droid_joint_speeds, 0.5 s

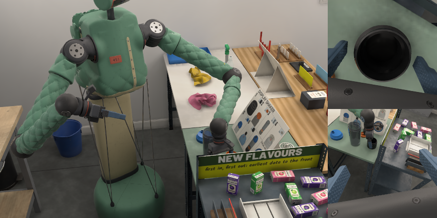R joints 32 47 -4 117 -76 81 -56, 690 -291 1290, 23 87 -44, 92 -5 39, 110. L joints 48 44 -66 102 -128 80 41, 771 208 847, 21 -4 -98, -21 -98 0, 104. Torso joints 795. Base. Camera 1849 -757 2074, -73 43 -53, 53 85 -4

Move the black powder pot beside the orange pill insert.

[0.00, 0.00, 0.00, 0.00, 0.00, 0.00, 0.00, 0.00, -0.01, -0.01, -0.01, -0.03, -0.01, -0.02, -0.01, 0.05, 0.000, 0.000, 0.000, 0.000]
